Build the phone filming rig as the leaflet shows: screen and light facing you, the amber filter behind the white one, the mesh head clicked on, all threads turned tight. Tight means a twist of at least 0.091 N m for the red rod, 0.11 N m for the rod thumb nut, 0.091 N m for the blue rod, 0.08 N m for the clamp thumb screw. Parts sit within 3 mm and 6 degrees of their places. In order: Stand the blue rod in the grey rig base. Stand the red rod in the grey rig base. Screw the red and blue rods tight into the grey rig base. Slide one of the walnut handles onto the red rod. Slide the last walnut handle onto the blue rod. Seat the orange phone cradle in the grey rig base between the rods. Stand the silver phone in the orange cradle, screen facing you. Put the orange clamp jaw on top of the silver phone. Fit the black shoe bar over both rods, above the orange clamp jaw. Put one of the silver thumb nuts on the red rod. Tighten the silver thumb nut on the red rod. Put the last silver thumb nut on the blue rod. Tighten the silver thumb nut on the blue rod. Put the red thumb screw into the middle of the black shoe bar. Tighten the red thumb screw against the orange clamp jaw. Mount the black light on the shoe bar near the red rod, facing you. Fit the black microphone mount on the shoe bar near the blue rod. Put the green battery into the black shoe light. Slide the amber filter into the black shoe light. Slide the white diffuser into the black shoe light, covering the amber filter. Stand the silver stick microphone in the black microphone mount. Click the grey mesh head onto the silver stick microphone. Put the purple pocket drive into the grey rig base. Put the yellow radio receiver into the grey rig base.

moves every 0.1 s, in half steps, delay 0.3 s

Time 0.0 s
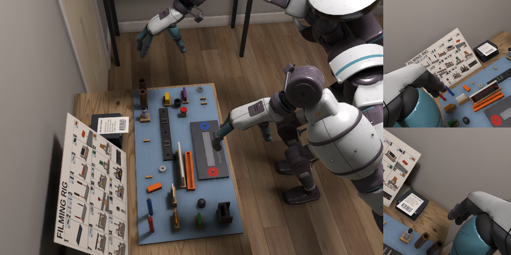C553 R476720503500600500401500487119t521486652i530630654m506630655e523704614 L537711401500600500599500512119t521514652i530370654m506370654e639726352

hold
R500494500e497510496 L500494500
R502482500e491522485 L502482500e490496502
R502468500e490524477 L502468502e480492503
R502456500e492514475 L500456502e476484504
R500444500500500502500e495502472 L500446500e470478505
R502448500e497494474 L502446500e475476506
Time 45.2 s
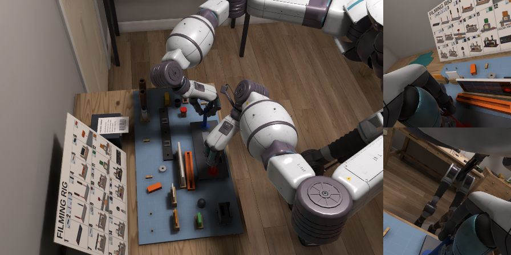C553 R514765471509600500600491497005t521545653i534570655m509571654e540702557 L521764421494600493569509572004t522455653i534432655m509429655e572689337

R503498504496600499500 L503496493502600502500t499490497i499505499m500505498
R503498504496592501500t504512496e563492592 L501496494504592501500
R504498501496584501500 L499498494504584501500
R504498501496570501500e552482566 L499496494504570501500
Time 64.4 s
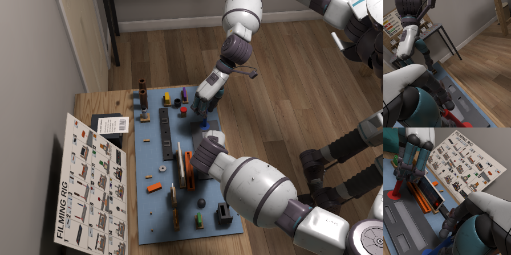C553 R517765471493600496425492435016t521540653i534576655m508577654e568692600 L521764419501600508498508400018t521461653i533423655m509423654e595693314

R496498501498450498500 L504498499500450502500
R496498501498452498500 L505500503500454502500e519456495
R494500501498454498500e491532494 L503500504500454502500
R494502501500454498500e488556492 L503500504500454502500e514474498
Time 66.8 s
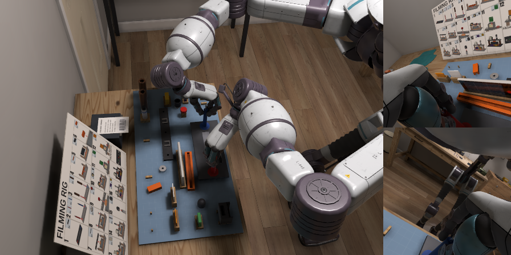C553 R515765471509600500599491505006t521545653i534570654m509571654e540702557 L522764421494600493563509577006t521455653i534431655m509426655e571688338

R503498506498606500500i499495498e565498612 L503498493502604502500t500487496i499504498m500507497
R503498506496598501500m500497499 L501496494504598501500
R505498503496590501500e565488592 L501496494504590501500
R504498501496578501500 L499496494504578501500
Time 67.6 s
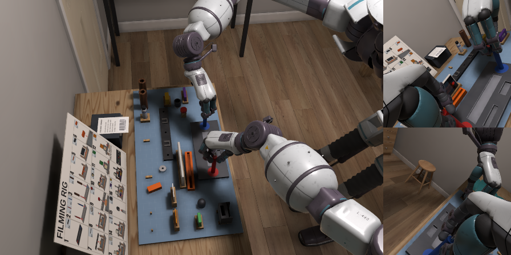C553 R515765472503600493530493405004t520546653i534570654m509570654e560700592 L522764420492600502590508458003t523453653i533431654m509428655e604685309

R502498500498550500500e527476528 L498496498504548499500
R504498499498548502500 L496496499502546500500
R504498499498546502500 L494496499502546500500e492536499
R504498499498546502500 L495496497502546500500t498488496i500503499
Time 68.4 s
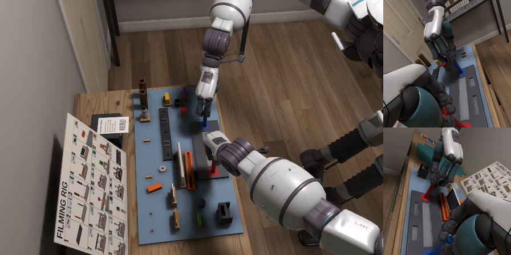C553 R516765472497600492460492409003t520547653i534570654m509571654e571692603 L522764419496600508541508409004t523453653i534431654m509428655e606685307

R502498498500558502500 L494498501500556498500e456522528
R501498496500564502500 L494498501500562498500
R501498496500576502500 L494498501500576498500e430514553
R501498496500586502500 L494498501500586500500
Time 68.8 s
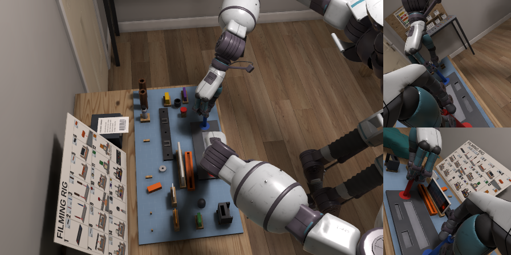C553 R516765472495600494428492431003t521547653i534570654m509571654e571694603 L521764419499600509503509400003t523453653i534431654m509428655e600694310

R499498494502594502500e423510410 L494498503498594500500e412506578
R499498494502602502500 L494498503498604498500
R497498494504608501500e412516367 L495498505496610499500t497489496m499508496e406486602
R497500494504610499500e419524362 L497498507496610499500e418472602
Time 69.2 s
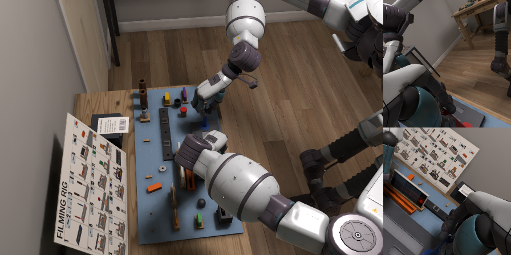C553 R517765471492600498401492489003t521547653i534571654m509570654e559698591 L521764419504600508442509419003t523453653i534431654m509428655e583699324

R497498494506594499500e439514383 L497498507496592499500
R497498496506554501500 L499498504496552499500
hold
R500498500
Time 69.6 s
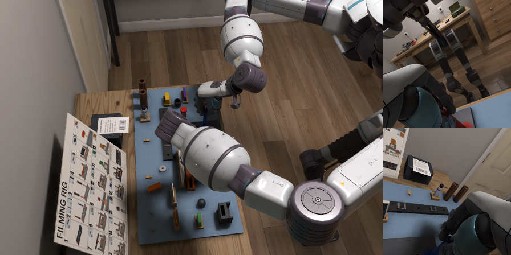C553 R516765470493600502416493553003t521546653i534570654m509570654e547702572 L520764419508600504404509474003t523453653i534431654m509428655e570696338

Lt496490497i499501500m500507497
Rt502507498i499497499m500498499e498488498 Lt498494498i500501500m500504498
R500498500500498500500t500501500i500499500m500499500 L500498500t500499500i500501500m500501500
R500498502t500499500i500501500m500501500e500476500 L500498498500498500500t500501500i500500499m499500500
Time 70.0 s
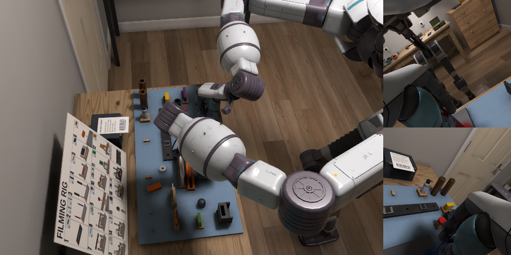C553 R516765470493600505425491565003t521546653i534570654m509570654e543703563 L520764419509600502401509487003t523454653i534431654m509428655e566695344

R500498502500496500500e500468502 L498498498500496500500i500499500m500499500
R500500500502478500500t500499500i500501500m500501500e507468517 L500498498500478500500t500501500i500499500
R500500502502436498500i500501500m500502500e532470565 L502500498498434500500i500499500m500499499
R503500506500400498500t500496500i500504500m500505500 L503498495500400500500t500504500i500496500m500496499
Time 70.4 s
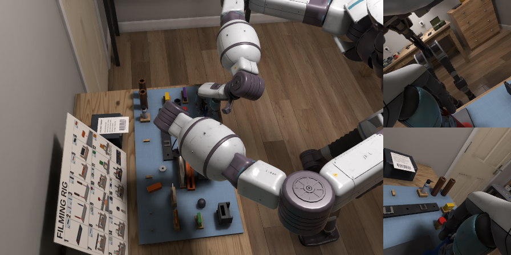C553 R516765470493600505424491564007t521544654i534572654m509571654e542698563 L520764419509600502401509486006t523455653i534430654m509427656e566695344

R503498508498392500500t500494499m500506500 L505498495502392500500i500495499m500496499e579506405
R503498508498396500500t500494499m500505500 L506500497502396500500i500495500m500497500
R501498506496404501500t500498500m500501501 L504498497502404500500t499502500i500498500m500499500e583494418
R499498504496410501500i500501500 L504498497504410501500t499502500m500501500
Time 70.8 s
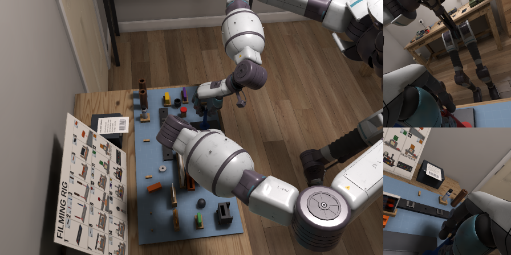C553 R516766471492600503402492519012t521542654i534574654m509575654e548694575 L520764419507600504420508440011t523457653i534427654m509424655e573696335

R499498504496414499500 L504498497504416501500i500500501e580484435
R499500504496426499500 L506500499504426501500
R497498505496438499500e532480531 L504498501502438502500
R497500505496444499500 L504500501502444502500
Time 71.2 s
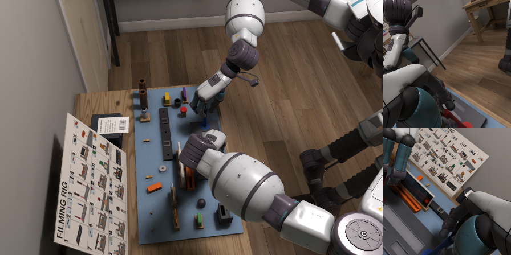C553 R516765471492600498412492453018t521539653i534576654m509577655e564693596 L521764419503600507476508403016t522460653i534424654m509423654e589695318

R494500503498446498500 L502500500502446502500e542468474
R496502503498448498500 L504502499502448502500
R496498501498452498500e495490493 L502498502500450502500
R496498501498454498500e490508490 L503498504500452502500
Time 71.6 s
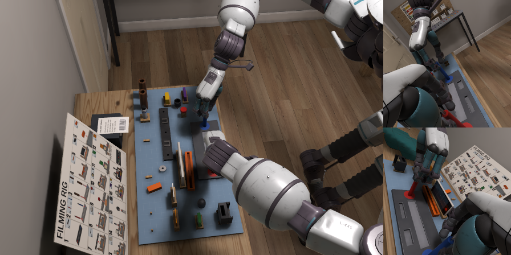C553 R516765472494600494442492419017t521539653i534577654m509577655e571689603 L521764419499600508521508403017t522460653i534424655m509423654e600690310

R496500501500454498500e488538492 L503498504500454502500
R498506500500454498500e486558490 L506506501500456500500e513496494
R496498499500452498500 L503498504500452500500e512528488
R498502498500448498500 L504502501500448500500
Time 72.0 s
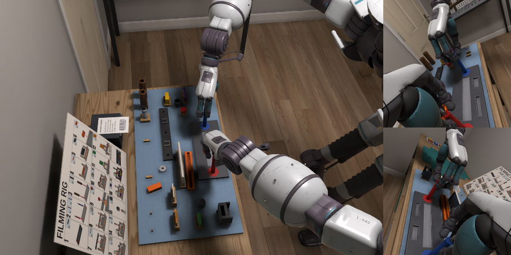C553 R516765472497600492474491404017t521539653i534577654m509577655e570688602 L521764419496600507554508416017t522461653i534424655m509423654e605680308

R497498496500444498500 L500500500498446502500
R498500498500444498500 L500500502498444502500
R498500500502440498500 L501500504498440502500
R498502498502428498500e448514436 L501500504498428500500e454518526
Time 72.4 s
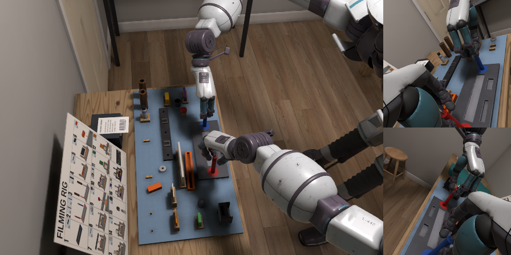C553 R515765472500600491510491401017t521539653i534577654m509577655e567697599 L522764419494600506580508440017t522461653i534424655m509423654e607683307

R497502496502416500500 L501502504498416500500
R495502495502406500500e434506404 L499502504498406500500e406506565
R497502494504398499500 L499502506498398500500
R497500494504392499500t501504500i500498500m500497500e434494382 L497500507496392501500t499497500i499503500m500503500e383506606
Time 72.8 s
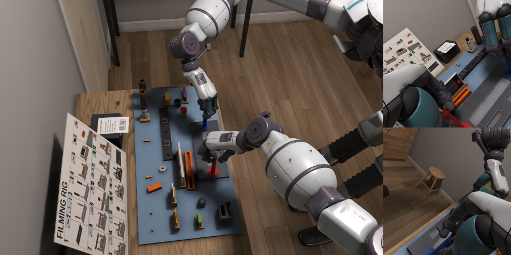C553 R515765472504600491555491417017t521539653i534577654m509577655e558702589 L522764420492600502598508485017t522461653i534424655m509423654e602688309

R499500494504384499500t501506500i500496500m500495500 L497502507494386499500t499495500i499506500m500505500e382516616
R499498494504398499500i500496500m500495500 L499500506493400497500t500495500m500505500e403518608
R501500494506444499500t500505500i500495500m500494500 L501502506493444497500t500495500i500506500m500505500e445504567
Rt499500500i500495500m500494500 Lt500498500i500506500m500500499e479482528
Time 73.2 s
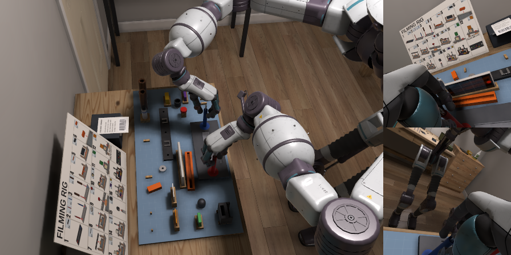C553 R515765471508600496597491476014t521541653i534576654m509575655e545703569 L522764420492600498582508556014t521459653i534425655m509425654e583690324

R502496502504500501500t500499500i500497500m500500499 L505498503496500499500t500501500i500506500m500499500e494472509
R502498502502504502500t500507498i499498499m500497498 L504500501498504498500t501493498i500502499m500504499e499476504
Rt501515495i498496498m500495497 Lt501487496i499505497m499508497
Rt502521493i498494497m499492496 Lt502482494i498508496m499511496
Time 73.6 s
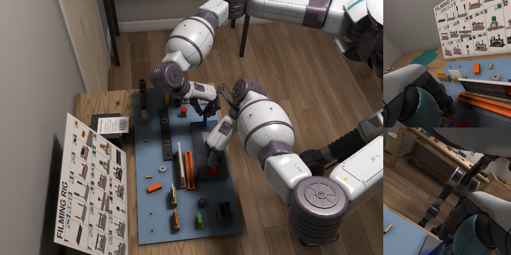C553 R515765471509600500599491511006t521544654i534571655m509570656e540702556 L521764421494600494558509581006t521456654i534432655m509427655e571691338

R500500500m499492496 Lt501486495i498506497m499508496
Ri499493497m499491496 Lt501489496m500507497
hold
R502498502500502500500 L502498500500502500500i499505498
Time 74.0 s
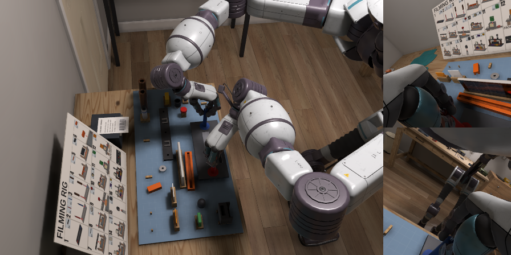C553 R514765471509600501599491510003t521547653i533570654m508569654e540701556 L522764421495600493559509580002t522453653i534433654m509428655e570688339

R503498504500538500500 L502498498500540500500t501488496
R503498504500586500500e533510582 L504498497500586500500t501486496i499506498m499508497e571478420
R502498500500496500500i498492498m500494498e499500496 L502498502500496500500t501487496i499504498m500507497e496500503
Li499504499
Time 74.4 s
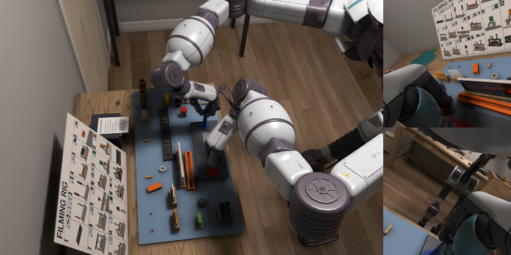C553 R514765471509600501599491507002t521547653i534570654m508568654e540701556 L521764421495600493562509578002t522453652i534433654m509428655e570688339

Rm500493497 Lt499487496i498505498m500505498
Lt499490497i498506498m500508497
Ri497488496m500493497 Lt500488496
Rt501513495i497489496m500494497 Lt500490496i499504498m500506497
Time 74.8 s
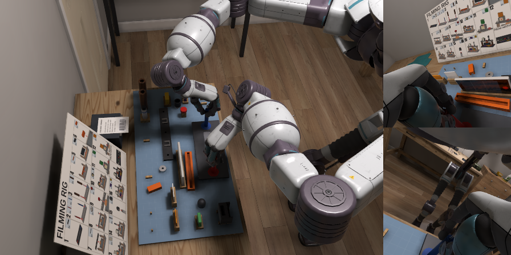C553 R515765471509600500600491501000t523550652i535573655m508567654e541702558 L522764421495600493566508574001t522453653i534433654m509429654e572687337

Rt500506498i499495499m500498499 L498502498t500495498i499502499m500503498
Rt500501500i500501500m500501500 L498504498500498502500t500501500i499500500m499500500e499486504
R498502502500498500500t500499500 Li500499500m500499500e497476507
Ri500501500m500501500 Lt500501500e497472509
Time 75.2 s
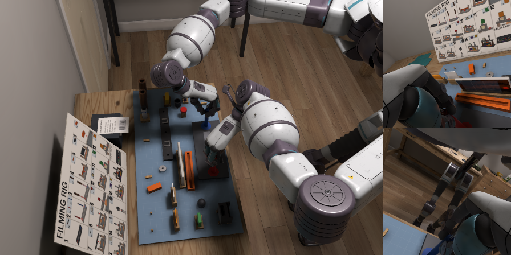C553 R515765471509600500600491501000t523550652i535572655m508566653e541702558 L522764421495600493566509574002t522453652i534433654m509428655e572687337

R500502502500496500500t500499500m500501500 L500502498500498500500i500498500m500499500
Rt499497501i499497499m501503501 L500500498500496500500t499501501i500499501
R500504502500492500500m501497501 L502504500500490500500i500503501m500501500e491490516
R498500500500484500500e494488487 L498500502500482500500t500498500i499500500e484470527
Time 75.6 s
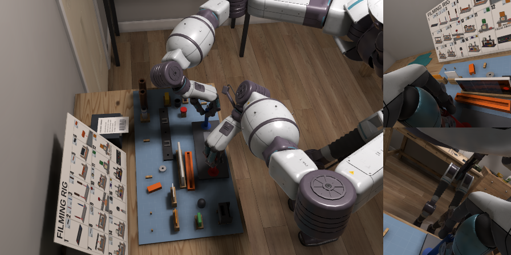C553 R515765471509600500600491502003t522548652i535575656m508568654e540702558 L522764421494600493566509575006t522456653i534432654m509427655e572684338

R498500502500486500500m501497501e493474485 L498498502500484500500t501490497i499504498m500505498
Rt500508498i498493498m500499499e499470496 Lt502486495i498505497m500506497
Rt502518494i497488496m500494495 L500500500500502498500t502485494i499507497m500508496
R499502504500504500500t503526489i496483494m499490493 Lt502483494i498508497m500509496
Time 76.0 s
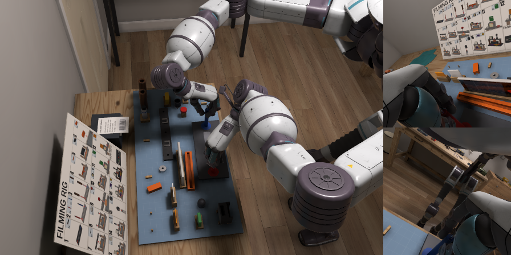C553 R515765471509600501599491510004t522546653i535575655m508566655e540701556 L522764421494600493558509581007t521456654i534431655m509427655e570680340

Rt503524490m499490494 L500498500498504500500t502481493i498509496m499510495
Ri496483494m499490495 L500498500t502478492i498510496m499511495
Lt502476490i498511495m499512494
Lt502475490
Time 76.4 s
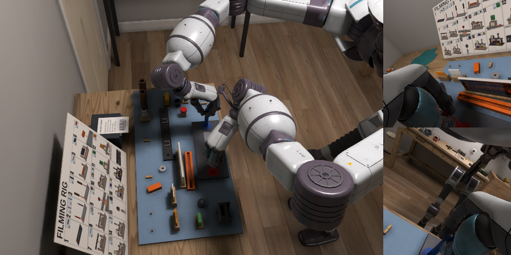C553 R515766471509600501599491509000t521551652i534574655m508566653e540698556 L522765421495600493559509581003t522454653i533432654m509428654e570679341

Rm500492496 Lm499513494
R498500502500522500500 L500498498500520500500e517486481
R499500504500552502500e516500544 L502498498500550500500
R499500506500570502500 L501498496500570500500
R501500506498574500500e534504577 L501498496502576500500e568488423
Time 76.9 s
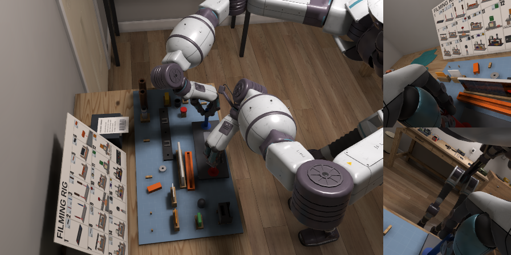C553 R515765471509600501599491509000t521551652i534574655m508564653e540698556 L522765421494600492559509580001t522453652i534434653m509429654e570679341

R501500504496576499500 L501498494502576502500
R501500504496576501500e545500583 L501498494502576502500e582496425
R500500502496576501500 L499498494502576502500t499475490m500510496
R500500500496576501500e550494578 L497498494502576502500t499475490m500510495e580500435
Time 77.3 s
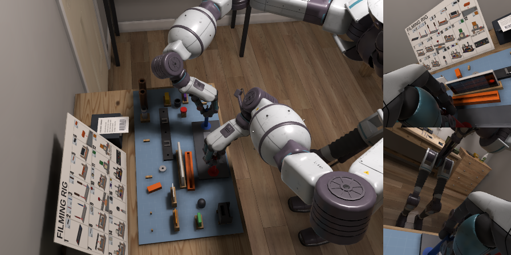C553 R515765471508600498594492466000t521551652i534574655m508564653e544698567 L522765421493600495588509547001t523453653i534434653m509430654e579676330

R500500500496576501500 L497498496502578500500
R500500498496576501500e553484570 L497498496502578500500e562486461
R499500496496570501500i497483493m499494497 L497498496504572499500
R499500496496564503500t504524490i497484494m499493496 L496498499504566499500e527464491
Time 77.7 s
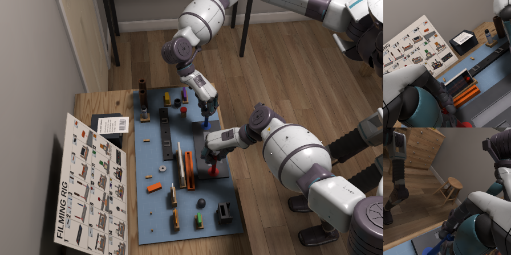C553 R515765472505600494562492422000t522551652i534574655m509564653e554698584 L522765420491600499599509495000t527452652i534432653m508432653e595675316

R497500494498556502500 L496498501504556499500
R497498494498538502500 L496496501502538502500e502454512
R497498494496522503500 L498496502502520502500
R497498492496512501500 L496496503502512500500
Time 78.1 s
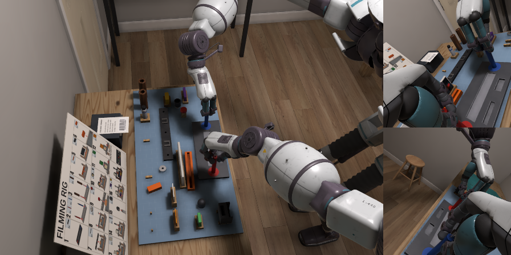C553 R516766473502600493516492402000t519551652i536571655m508561652e564694596 L522765419493600503584508446000t531449652i534431654m508435652e604671311

R495498493498510500500 L498496502502512500500
R497498492500512502500 L498496502500512500500
R497498492500512502500e500484498 L498496502500512500500
R497500494498512502500e502486500 L498496502500512500500
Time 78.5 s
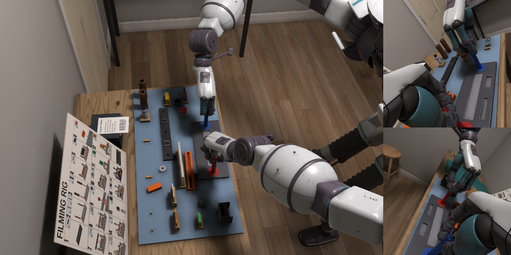C553 R516766473500600491497491400000t518550652i536570654m508561651e568692600 L522765419493600506572509431000t532449652i534431654m508437651e604664313

R497498494498512500500 L498496502500510500500
R495498493500512500500 L498496502500510500500
R497500492500510502500 L498496502500512500500
R497498492500512502500 L498496502500512500500
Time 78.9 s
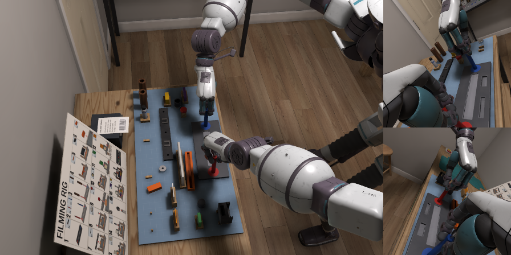C553 R516766473499600492489492401000t518550652i536569654m508561651e569690600 L522765419494600506566509425000t533448651i534431654m508438651e604661314

R497498494498512500500 L498496502500512500500
R495498495498512500500 L498496502500512502500
R497498492500508502500
R497498492500504502500 L500496502502504500500
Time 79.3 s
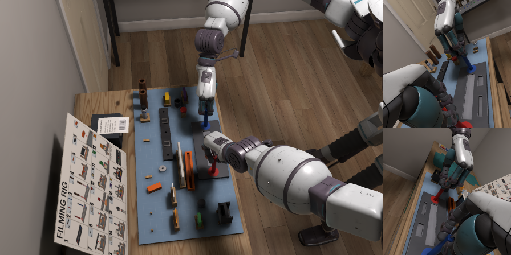C553 R516766473498600492481492402000t518550652i536569654m508562651e569688601 L522765419495600506560508420000t533447651i534431654m508438651e603662314

hold
hold
R500500500500500500500 L500500500
hold
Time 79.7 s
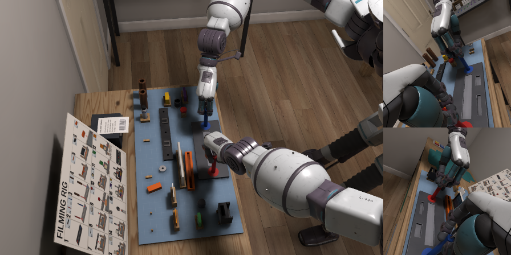C553 R516766473498600492476492403000t517550652i535568654m508562651e570687602 L522765419495600507556509417000t533447651i534431654m508438651e603665313

hold
R497500496
hold
Lt495483492m500502498
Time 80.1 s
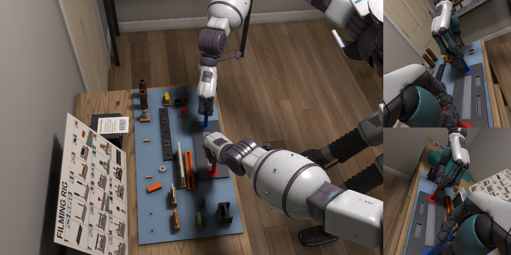C553 R517766473498600492476491403000t518551652i536569654m508562651e570688602 L522765419495600508555509417000t534447651i534431654m508438651e604666312

R495498495t506519492i496491496m500496498 L498496500t496492497i498506498m500501499
R494498489t505504498i498499499m501506501 L498492502500498500500t499500500i500500501m500499500e502506498
R492496489500498502500t504489501i498509500m501515503 Lt499500500i500499500e503508495
Rt504486501i499510500m501516503 L500492502500498500500t499500500e503510495
R497498494500498500500t504487501i499510500m501515503 L500494502500498500500t499500499i500499499m500498500e505512493
R500500500500496500500t502490501i500505501m500506501 L500496502500496500500t498501499i500499499m500497500e505512493
R500500502500488500500t500497500 L502496502498488500500t496505500i500495500m500492501e507508493
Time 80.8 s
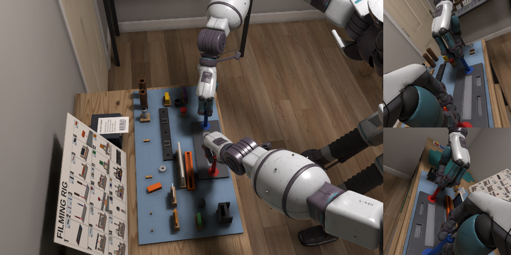C553 R516765472498600491476491403002t518546652i535572654m508566652e570688601 L522765419495600507556509418000t535449652i535430655m508438651e604667312

R498500502500474500500t500501500e493536495 L502496502498474500500t490513501i500490500m501484502e505514495
R498502500500464500500i500499500 L503500504500464500500t488515501i499491500m501481503e510532486
R498504500500460500500t500502500 L502504502500460500500t490511501i499496500m501485503e511548482
R498500498500460500500 L502502500500460500500t495504501i499500501m500496502e507558484
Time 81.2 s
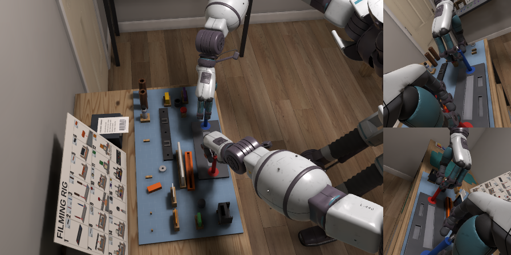C553 R516765471498600491481491402027t522533653i534581655m509580655e569688600 L522764419495600507560508420001t534452651i535426654m508435651e605670311

R498498498502456500500 L502500500500456500500t498500501m500502501e499556492
R498500498502446498500 L502502500498444500500i500501500m500504500
R496500499502436498500 L500502502498434502500
R496504499502426500500e469516465 L499502506498426502500e450520529
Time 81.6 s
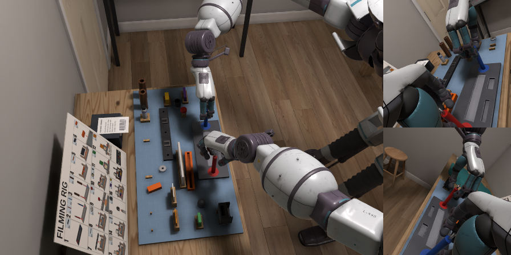C553 R515765471500600491508491401024t522536653i534580655m509580655e566695598 L522764419494600505579508439028t522465653i534419654m509416654e606678308

R496502499502412500500 L499502506498412500500
R495502497504398497500e428506391 L499500506498400500500e400504577
R495500493504394497500 L499502506496396501500
R497500492504396499500t500502500i500496500m500497500e439492385 L499502506496396499500t500497500i500502500m500503500e387506607
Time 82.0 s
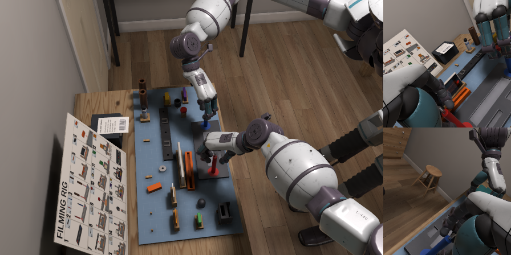C553 R515765471503600491550491414024t522536653i534580655m509580655e558700588 L522764419492600502598508481025t522465653i534420654m509420654e601685310

R499502494506396501500t500504500i500494500m500495500e448488389 L499504508495394497500t500495500i500504500m500505500e392494614
R499498496506410501500i500494500m500495500 L499500506493410497500t500495500i500504500e413458607
R500498498504450501500t499504500i500499500m500495500 L501498504494452499500t500495500i500504500m500505500e453450567
R500498500504486501500t499504500i499500499m500495500 Lt500495500i500504500m500505500e482460534
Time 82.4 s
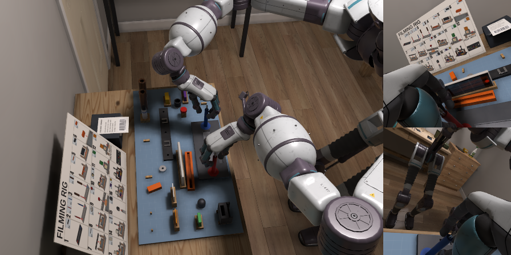C553 R515766471509600495595490471023t522536653i534579655m509580655e545701567 L522764420492600498585508552023t522464653i534420654m509420654e581688327

R500500500504502501500t500504500m500495500 L504500499496502499500t500495500i500505500m500505500e493468516
R502502500t500504500m500494499 L502502500t500495500i500505500m500501500e497478509
R498496500500502502500t500504500m500494500 L498496500500502498500t500495500i500505500m500499500e501484504
Rt500504500m500494499 Lt500500499i500505500
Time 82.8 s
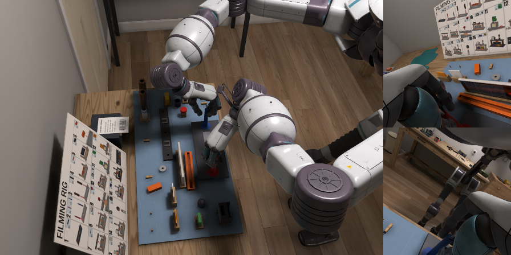C553 R514765471509600500599491511014t521541653i534577655m509574655e540699555 L521764421494600494557509581011t522458653i534425654m509426655e570680341

R498500500t500504500 Li500503500
Rt500504500 Lt500490497i499503499m500506498
Rt500502499i500499500m500498499 Lt502480494i498506497m499510496
Rt501510496i499493498m500494497 Lt502478493i498508496m499511495
